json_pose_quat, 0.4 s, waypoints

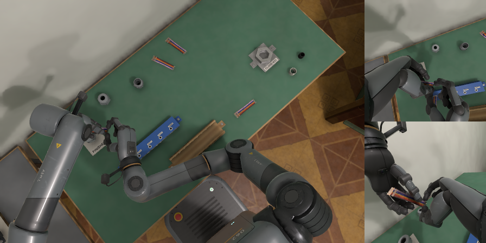R 578 52 171, 79 29 -54, 48 -84 25, 6, tips 17 29 108, 25 58 109, 6 45 63, -13 42 57. L 590 73 195, -54 -29 -79, -75 -26 61, 15, tips 17 -31 124, 25 -63 125, 6 -62 124, -14 -63 121. Camera 317 -59 1057, 14 -11 -98, -62 -78 -1
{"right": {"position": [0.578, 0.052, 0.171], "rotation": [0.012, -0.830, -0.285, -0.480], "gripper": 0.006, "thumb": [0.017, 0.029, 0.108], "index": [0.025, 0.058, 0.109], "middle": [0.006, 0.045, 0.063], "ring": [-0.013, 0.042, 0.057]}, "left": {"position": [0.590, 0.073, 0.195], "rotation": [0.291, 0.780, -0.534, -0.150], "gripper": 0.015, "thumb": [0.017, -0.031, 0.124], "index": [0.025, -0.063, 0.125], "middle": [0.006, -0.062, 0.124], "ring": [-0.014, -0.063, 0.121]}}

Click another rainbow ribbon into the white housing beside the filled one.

{"right": {"gripper": 0.000, "thumb": [0.018, 0.035, 0.105], "index": [0.025, 0.053, 0.106], "middle": [0.006, 0.045, 0.064]}, "left": {"position": [0.590, 0.072, 0.195], "rotation": [0.290, 0.780, -0.534, -0.149], "gripper": 0.004, "thumb": [0.017, -0.037, 0.124], "index": [0.025, -0.058, 0.125], "middle": [0.006, -0.057, 0.124], "ring": [-0.014, -0.058, 0.121]}}
